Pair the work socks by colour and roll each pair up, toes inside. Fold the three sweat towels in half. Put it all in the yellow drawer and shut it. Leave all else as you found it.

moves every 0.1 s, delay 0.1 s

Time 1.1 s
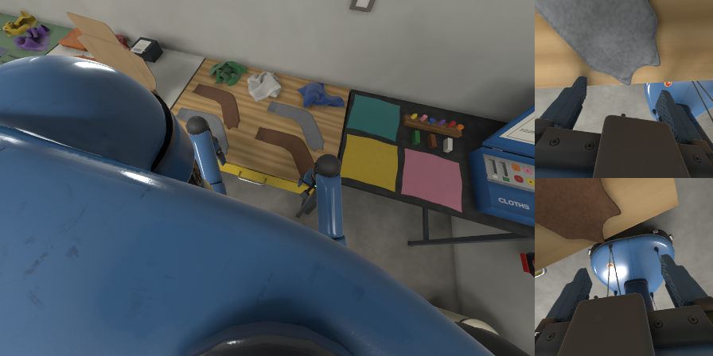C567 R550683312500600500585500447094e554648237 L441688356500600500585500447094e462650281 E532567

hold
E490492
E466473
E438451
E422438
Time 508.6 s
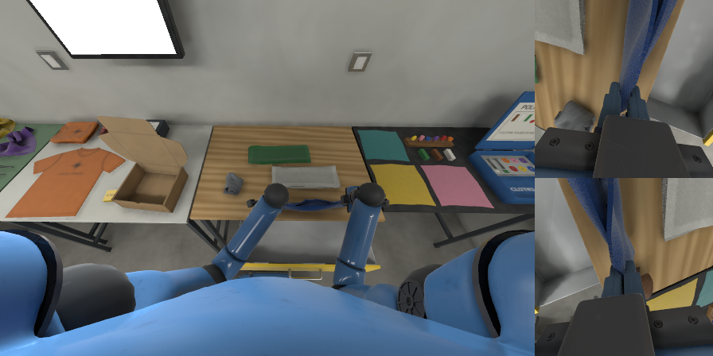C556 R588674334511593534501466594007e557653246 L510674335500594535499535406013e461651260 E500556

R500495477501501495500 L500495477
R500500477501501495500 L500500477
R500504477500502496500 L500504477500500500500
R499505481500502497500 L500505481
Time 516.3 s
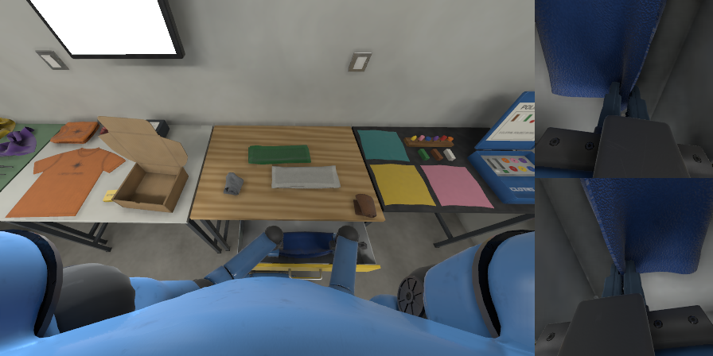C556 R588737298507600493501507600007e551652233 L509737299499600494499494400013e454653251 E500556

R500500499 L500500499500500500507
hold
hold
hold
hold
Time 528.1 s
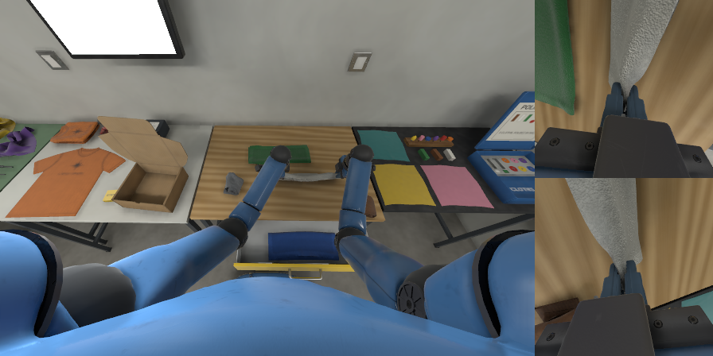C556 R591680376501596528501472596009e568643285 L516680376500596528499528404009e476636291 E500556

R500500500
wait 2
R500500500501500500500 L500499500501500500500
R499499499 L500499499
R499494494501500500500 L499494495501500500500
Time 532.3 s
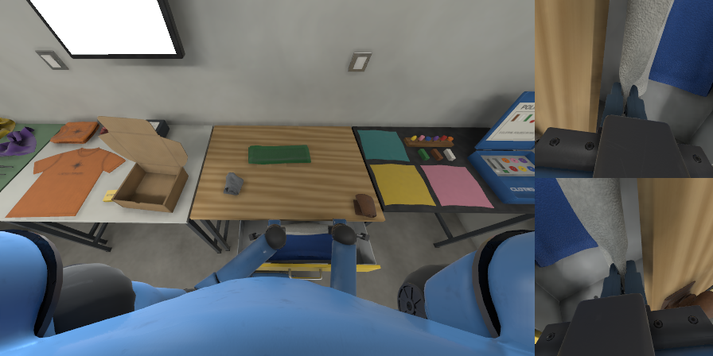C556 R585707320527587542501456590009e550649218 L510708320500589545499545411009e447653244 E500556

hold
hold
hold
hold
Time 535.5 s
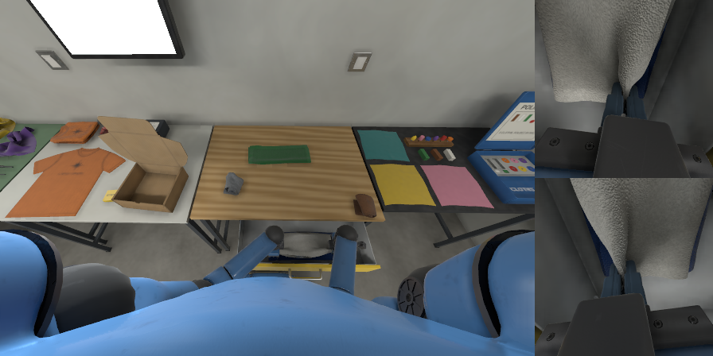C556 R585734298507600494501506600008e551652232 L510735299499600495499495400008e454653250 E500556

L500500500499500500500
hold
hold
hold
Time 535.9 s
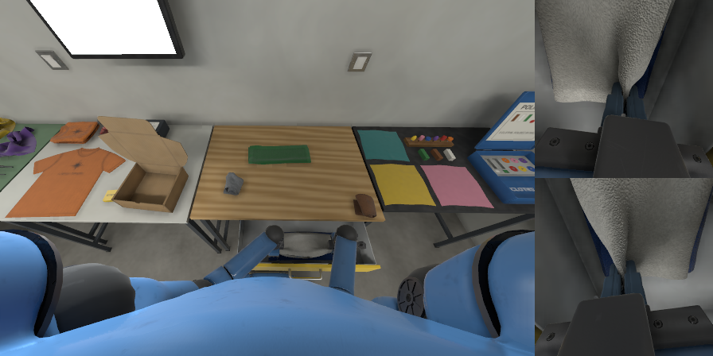C556 R585734298507600494501506600008e551652232 L510735299500600494499494400008e454653250 E500556

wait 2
R500499500500500500512 L500499500500500500512
R500498499500500500523 L499498499500500500523
R500498497499500500500 L499498497
R500499495499500500534 L500499495499500500534
R500499495499500500500 L500499494498500500500
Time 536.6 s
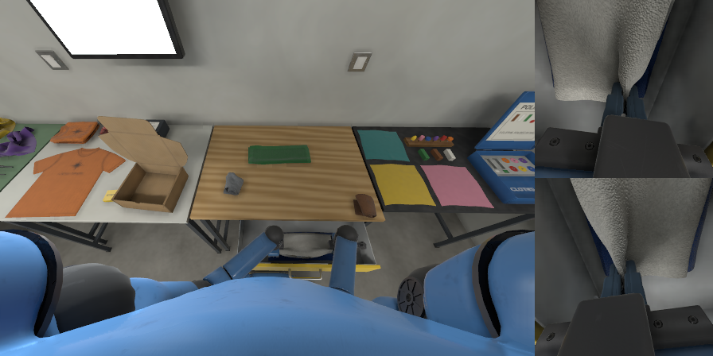C556 R585734298507600494501506600008e551652231 L509734298500600495499495400014e453653250 E500556

R500499495499500500500 L500499494
R500497495499500500500 L500497495
R500495495 L500495496
R500491497 L501491498
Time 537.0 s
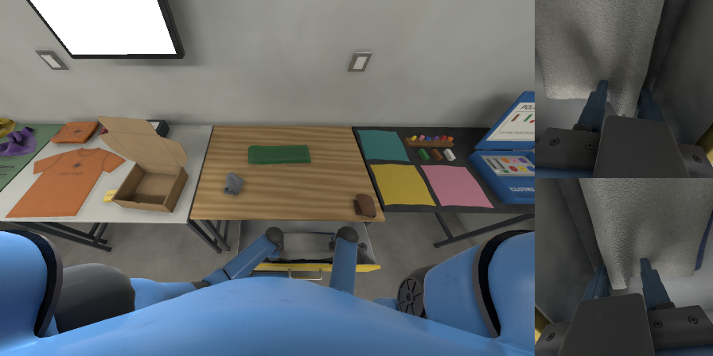C556 R585733295507599492501508600042e550652229 L509734296500600493499493400042e452653248 E500556

R500487499501500500503 L500486500501500500503
R500480502502500500500 L500480502502500500500
R500475505503500500506 L500476503503500501506
R500474506504500499500 L500474506504500500500
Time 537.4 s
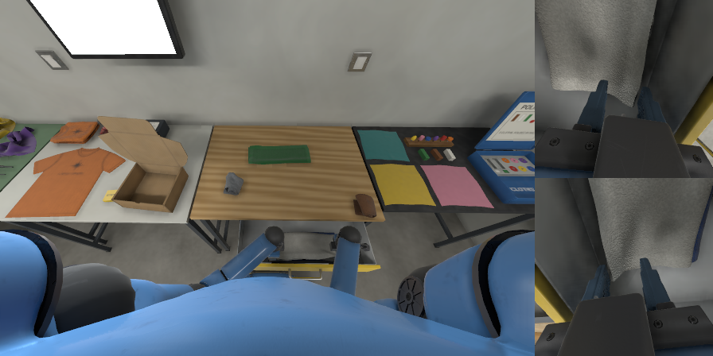C556 R585727295507600494501506600042e549651228 L510728296500600494499494400042e451653247 E500556

R500476506504500498500 L500476507504500500500
R500485505 L500486505
hold
L500499500
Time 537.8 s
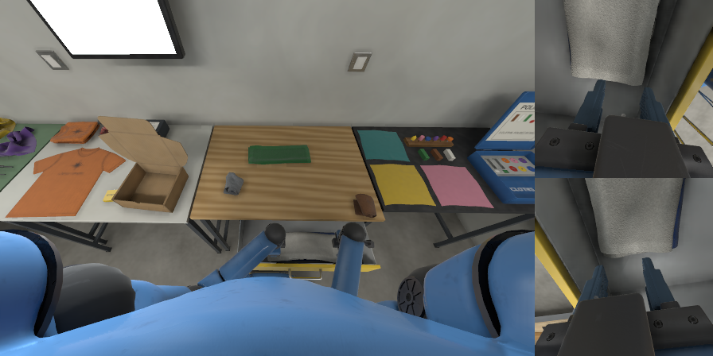C556 R585718298509600499501501600048e548651226 L510718298499600500499500400048e450653247 E500556

hold
hold
hold
L500500500
R500498500501500500500 L500498501
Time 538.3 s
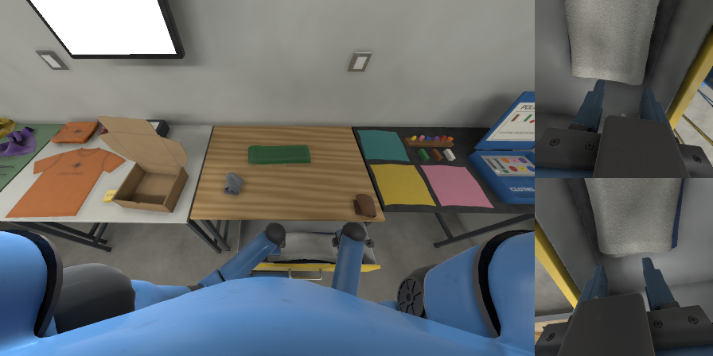C556 R585718298509600499501501600048e548651226 L510718298499600499499499400048e450653246 E500556

R499489503503500499500 L500489503503500500500
R498478507505500497505 L500477507506500500506
R497466513508500496500 L500465513508500500500
R496459519510500495500 L500458519510500500500
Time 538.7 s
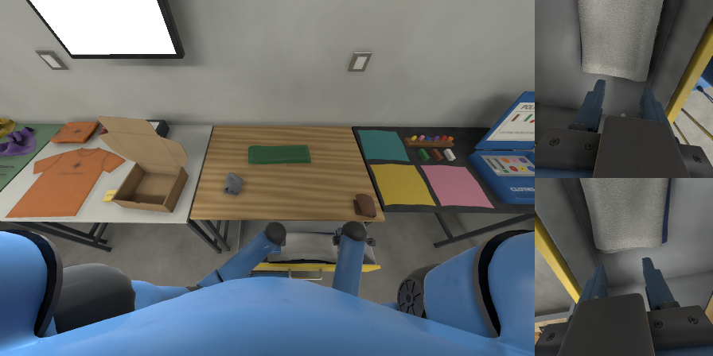C556 R585711300512599504501495600048e548650224 L510711300499600505499505400048e449653246 E500556

R495459527510500497500 L498458527511500500500
R493462533510500500500 L495461533510500500500
R492466540510500501500 L492466540510500500500
R492471545509500501500 L490471545510500500500
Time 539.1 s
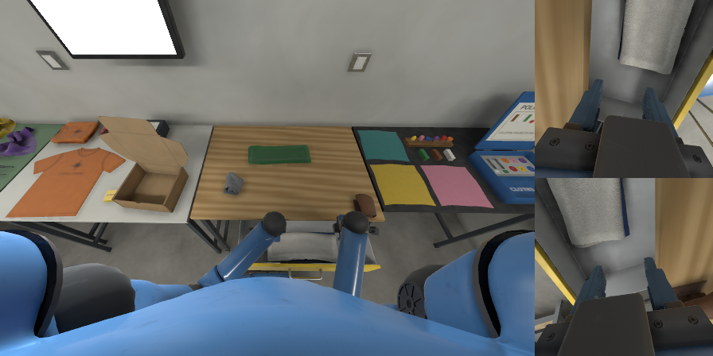C556 R582691315515596522501478598053e552652228 L508691316500597523499523403054e452653249 E500556

R491479546507499502500 L489479545507500500500
R490486545505499502500 L488485545505500499500
R490490546504499502500 L487489546504501498500
R490491547503499503500 L486491547503501498500
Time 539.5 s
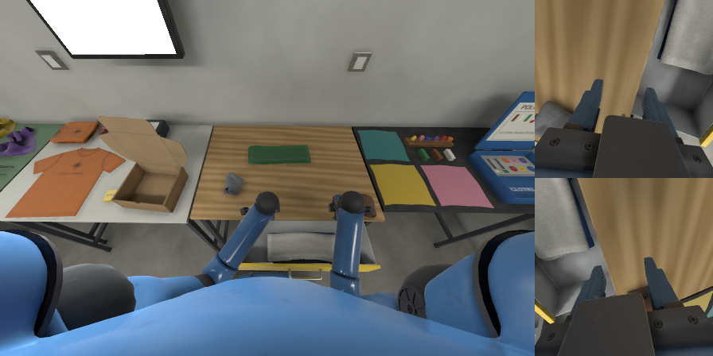C556 R578684333513595529500470595053e555653239 L503684333501595531499531405054e456653254 E500556

R489493549503499503500 L485493549503501498500
R489494550503499503500 L484494549503500498500
R489495549503499503500 L484495549503500498500
R489496549503499503500 L485496549503501498500
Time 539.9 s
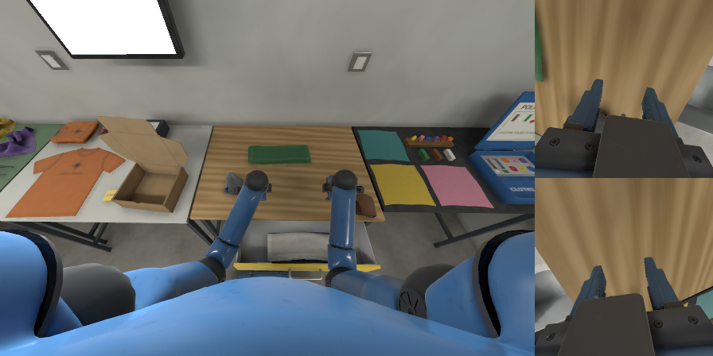C556 R574682355508594533500466594053e558652258 L496681355505594534499534406054e459651265 E500556

R489499549503499502500 L486498549503501499500
R489500548503499502500 L487499549503501498500
R489502548 L487501548
R489504548502500501500 L487503547502500498500
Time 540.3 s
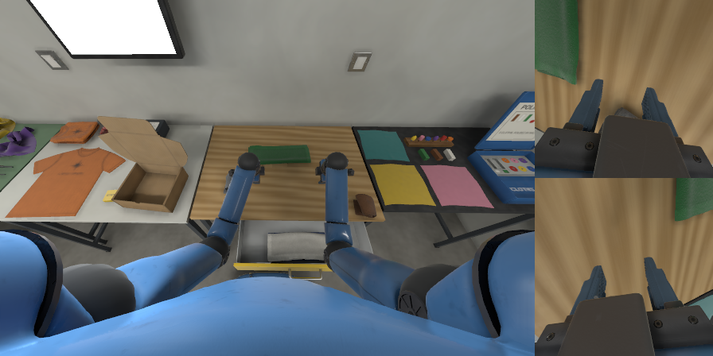C556 R569681377505593537500463593053e559648276 L490681378508592537499538407054e461646280 E500556

R489505548503499502500 L488505548502501498500
R489507548 L488507548502501498500
R490509548502500501500 L489508548502501498500
R490510546502500502500 L490509546502501498500
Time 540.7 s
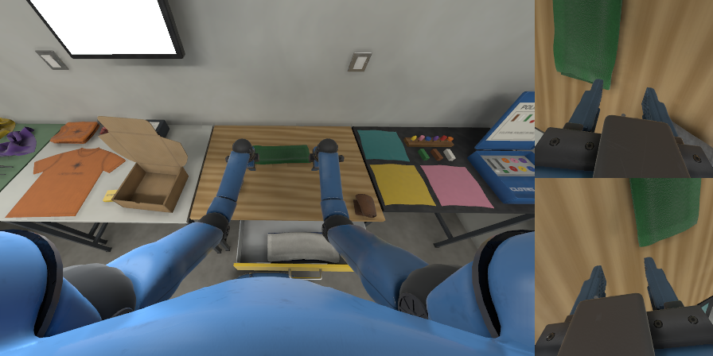C556 R564684399503592539500461592053e559639294 L485683399511591539499540408054e461637296 E500556

R492508536502499501500 L492508537502500498500
R494506525 L495506525
R497503512 L498503511
R500500502501500501500 L500500502
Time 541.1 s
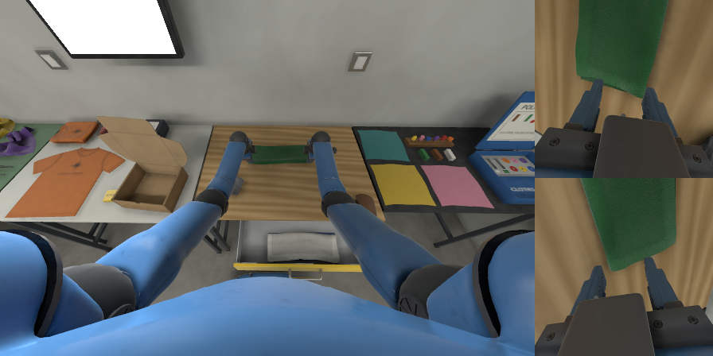C556 R561688413501591541500459591053e558627309 L481687413513590541499541409054e460625310 E500556

hold
hold
hold
hold
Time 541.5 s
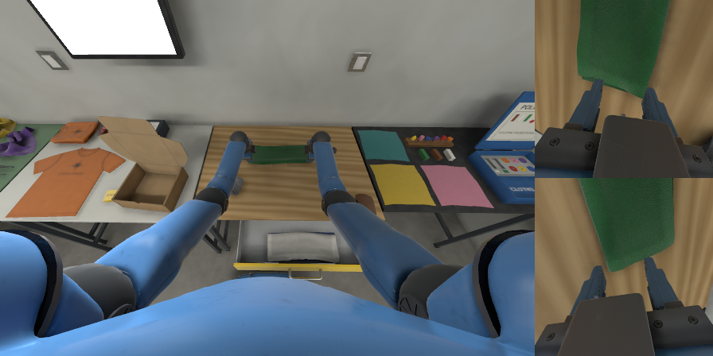C556 R561688414500591541501459591053e558626310 L481687414513590541499542409054e460624312 E500556

hold
hold
R501500499
hold
R500500500
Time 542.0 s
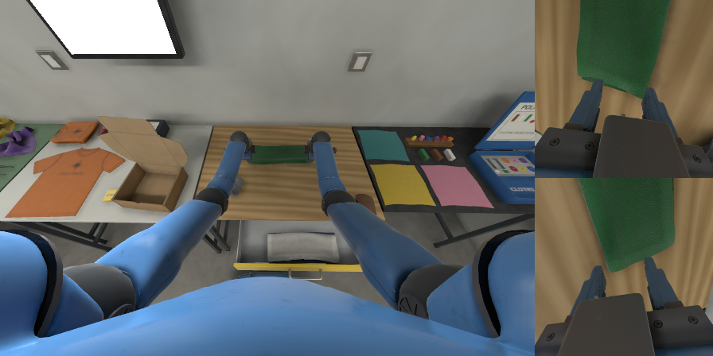C556 R561688413500591541501459591053e558626310 L481687414513590541499542409054e460624311 E500556

hold
hold
hold
Re500505499 Le499505499
Re500508499 Le499509498
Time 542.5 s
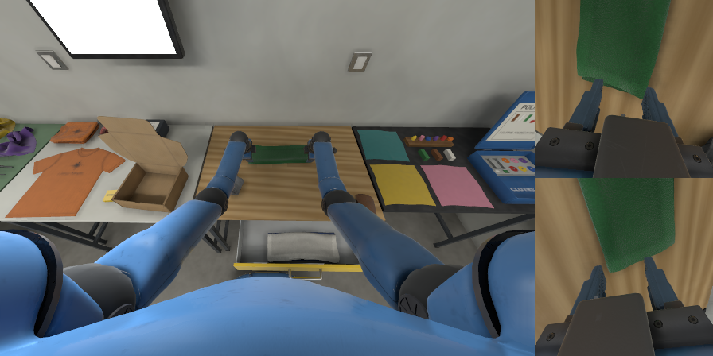C556 R561688414500591541501459591053e558626310 L481687414513590541499542409054e460624311 E500556

R500499499e500510499 L500499500e499511498
R500498500e500511499 L500498500e500511499
Re500513500 Le500513499
Re500514500 Le500515499
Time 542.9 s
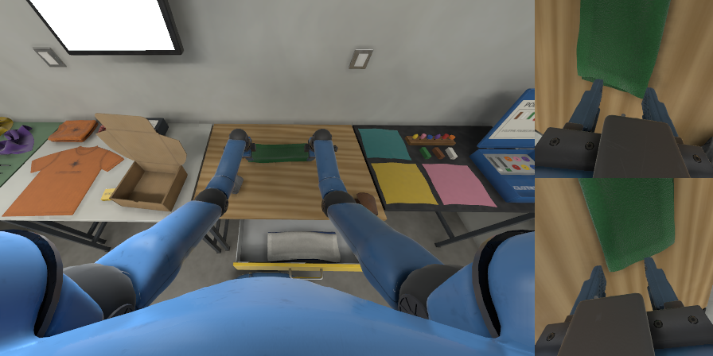C556 R561684413500591541501459591053e558627309 L481683414513590541499542409054e460625311 E500556

Re500515500 Le500516500
Re500516501 Le500517500
Re500517501 Le500518501
Re500518501 Le500518501
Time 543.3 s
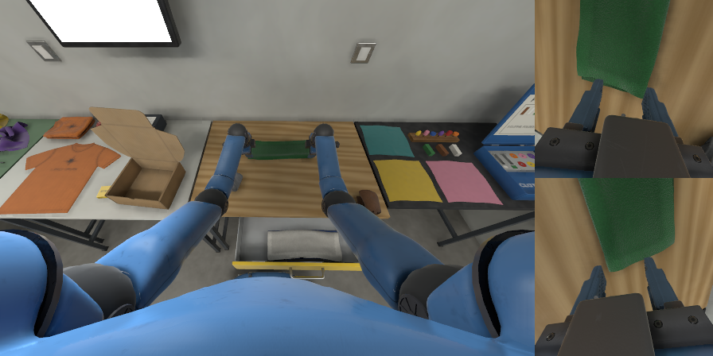C556 R561677413500591541501459591053e558627309 L481676414513590541499542409054e460625311 E500556

Re500518502 Le500518502
Re500518503 Le500518502
Re500518503 L500499500e500518502
Re500517503 Le500518503
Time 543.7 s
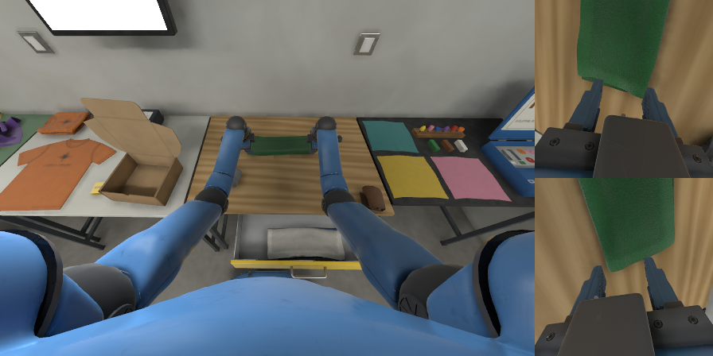C556 R561667413500591541501459591053e558627310 L481666414513590541499542409054e460625312 E500556

Re500516504 Le500517503
Re500516504 Le500516503
Re500516504 Le500516504
Re500516505 Le500516504
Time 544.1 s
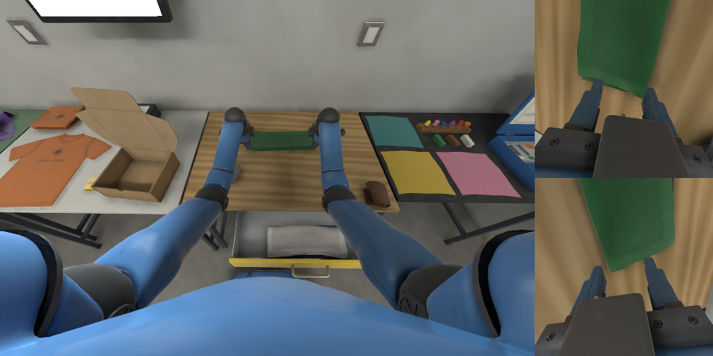C556 R561659414500591541501459591053e558624312 L481657414513590541499542409054e460623313 E500556

Re500515505 Le500516504
Re500515505 L500500500e500515504
Re500514505 Le500515505
Re500513505 Le500513504
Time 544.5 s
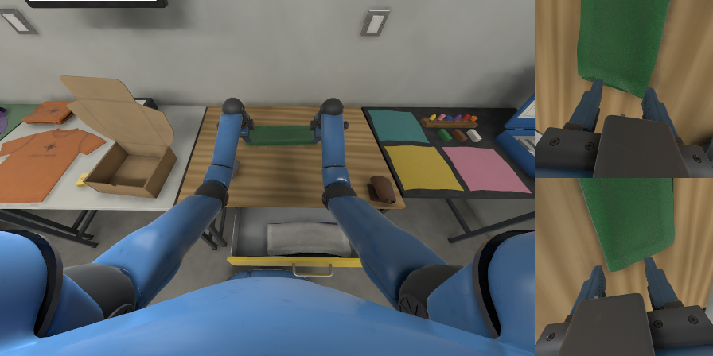C556 R561649414500591541501459591053e559622314 L481648414513590541499542409054e461620315 E500556

Re500511504 Le500511504
Re500509504 Le500510503
Re500508503 Le500508503
R500501499e500506502 L500500500e500507502
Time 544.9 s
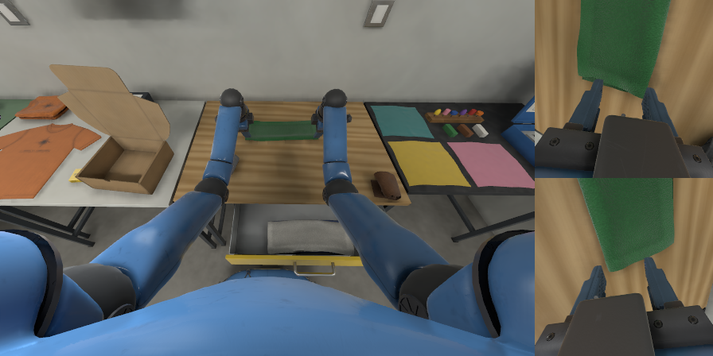C556 R561642414500591541501459591053e559619316 L481641414513590541499542409054e461618317 E500556

Re500505502 Le500505501
hold
R500500500e500502501 Le500503500
hold
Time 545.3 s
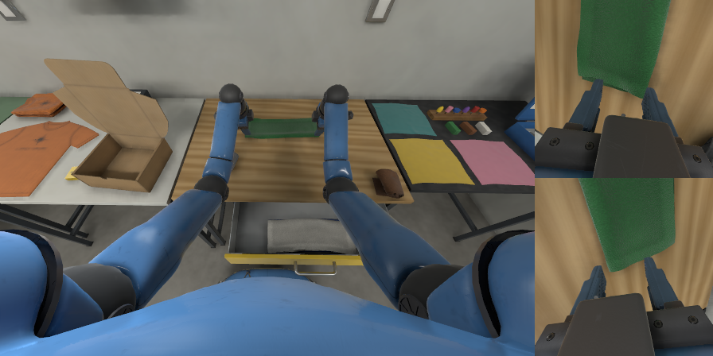C556 R561639413500591541501459591053e559618317 L481637414513590541499542409054e461617318 E500556

hold
L500500500
hold
hold
R500500501498500500500 L501501500498500500500
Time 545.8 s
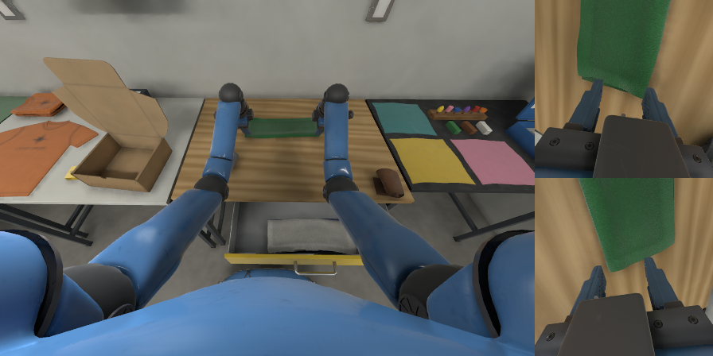C556 R561638414500591541501459591053e559618317 L481637414513590541499542409054e461616318 E500556

R500501502496500500500 L502502500496500501500
R500503504493500500500 L502504500494500502500
R500504504491500500500 L502506500491500502500
R500505504491500500500 L502507500490499502500
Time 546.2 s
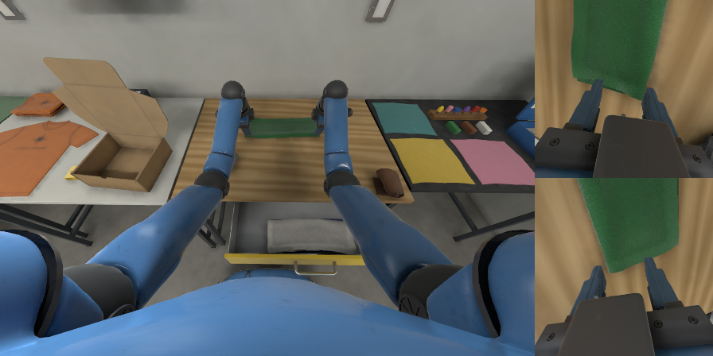C556 R561639415500594534501466594053e559614320 L482638414511593534499535406054e462613320 E500556

R500506503491500500500 L502508500491499502500
R500507502491500500500 L501508500491499502500
R500507501491500500500 L500508500491499502500
R500508501492500500500 L500509499493500502500
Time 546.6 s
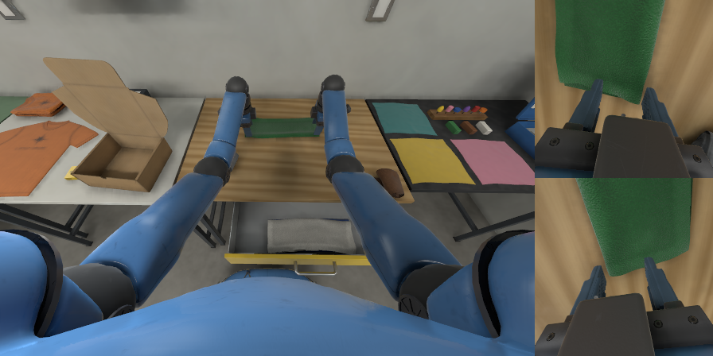C556 R561643416500598518501482598053e559601327 L483643414508598518499519402054e464601326 E500556

R500509500494500500500 L501510499494500501500
R500511500496500500500 L500512500496500501500
R500513500497500500500 L500511500497500500500
R500511500498500500500 L500510500498500500500
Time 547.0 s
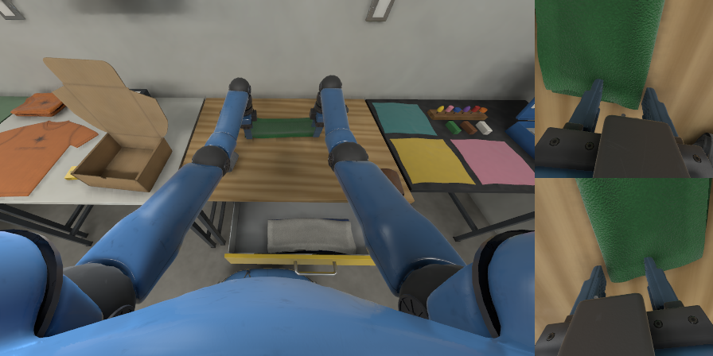C556 R561647416500599511501489599053e559595330 L483647414506599512499512401054e464596329 E500556

R500507500499500500500 L500507500499500500500
R500504499 L500504499499500500500
hold
hold
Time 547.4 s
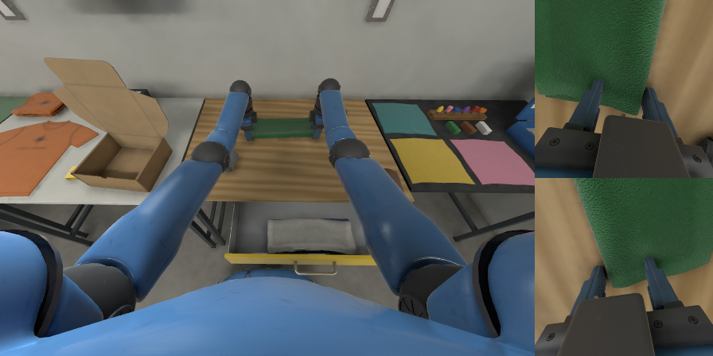C556 R561649417500599510501490599054e559593331 L483649414506599510499510401054e465593330 E500556

hold
R500502501500500500496 L500502501500500500495
R500502502500500500491 L500502502501500500489
R500502503 L500502503
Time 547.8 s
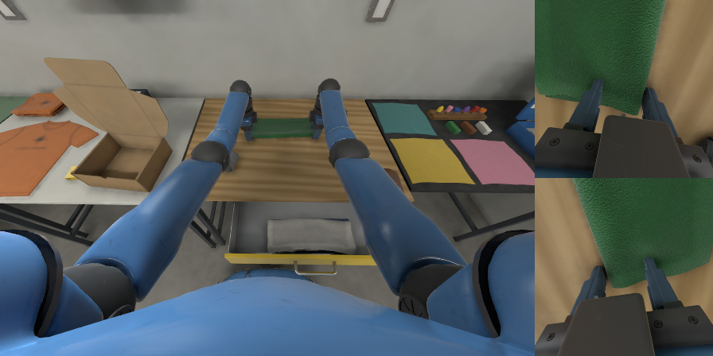C556 R561649417500599510501490599053e559593331 L483649415506599510499511401054e465593330 E500556

R500502503501500500485 L500502504501500500486
R500502504502500500500 L500502504502500500500
R501502503502500500490 L500502503502500500491
R500502503502500500500 L500502503502500500500
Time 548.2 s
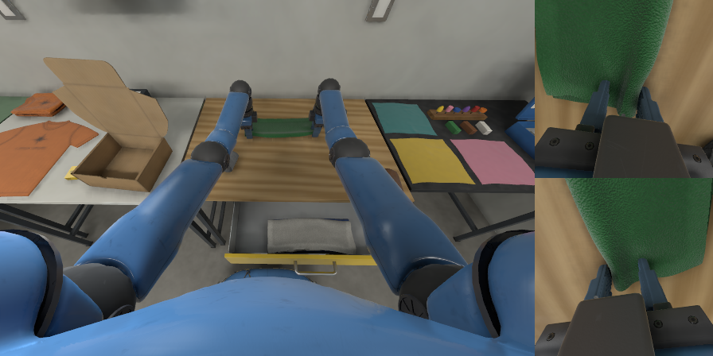C556 R561649419500599513501487599030e559592331 L483649416506599514499514401030e465594330 E500556

R500502502502500500495 L500502503503500500494
R500502503503500500500 L500502504504500500500
R501502503504500500492 L500503503503500500493
R501502504503500500500 L500502503503500500500
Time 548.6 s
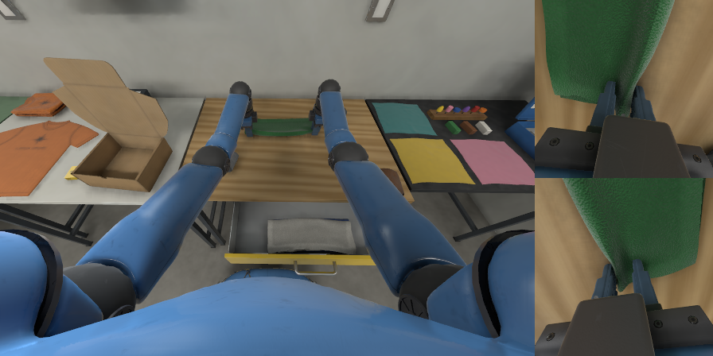C556 R561649420500598517501483598019e559595330 L483649418506598518499519402018e464597329 E500556

R500502504501500500493 L500502503501500500494
R500502504 L500502504500500500500
R500502503 L499502504
R501502502
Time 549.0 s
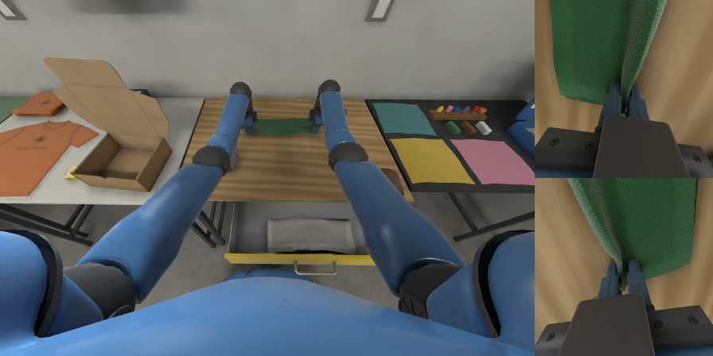C556 R561649421500598519500481598015e559595330 L483649419506598520499520402012e465597329 E500556

hold
R500502501500500500508
R500502500500500499490 L500502501500500500495
hold
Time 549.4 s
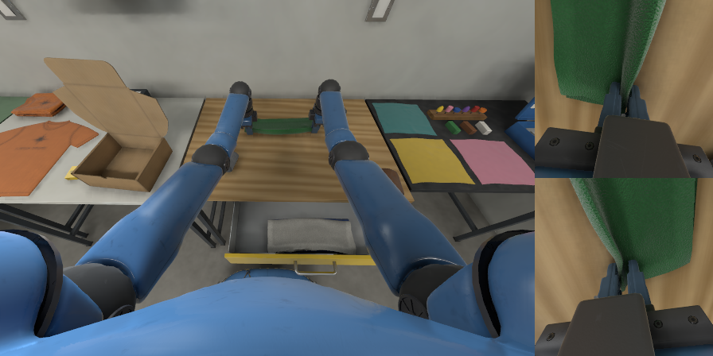C556 R561649422500598520500480598014e559594331 L483649419506598520499520402012e464596329 E500556

R500502500500500500500 L500501500500500500495
hold
R501505499
L500502500500500500495
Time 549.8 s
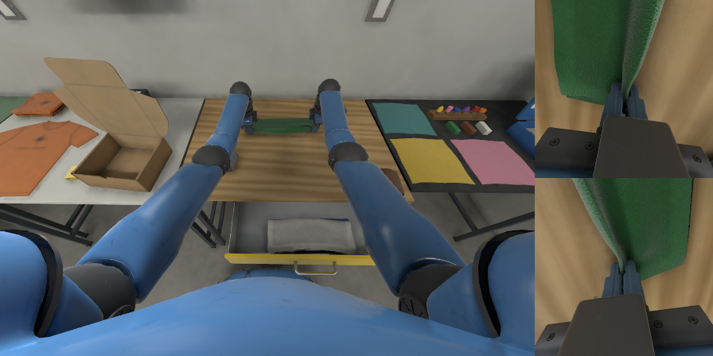C556 R561648422501598521500479598007e559595330 L483649419506598521499521402010e465596329 E500556

L500502500499500500495
L500502500499500500500
L500501501
R501505499
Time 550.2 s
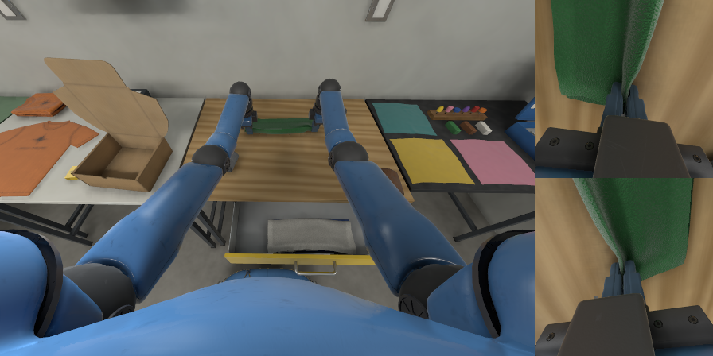C556 R561648422500598521500479598007e559595331 L483649420507598521499521402009e465596329 E500556

hold
hold
R501502499499501500511
R501500499499501500524 L500501500
R501500497498500500500
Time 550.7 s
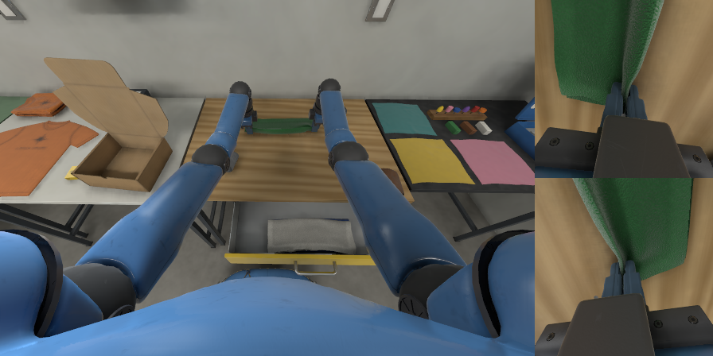C556 R561648422500598520501480598006e559594330 L483649420507598520499521402009e465596329 E500556

R500500496498500500529
R500499495498500500500
R500499493498500500511
R500498493498500500500
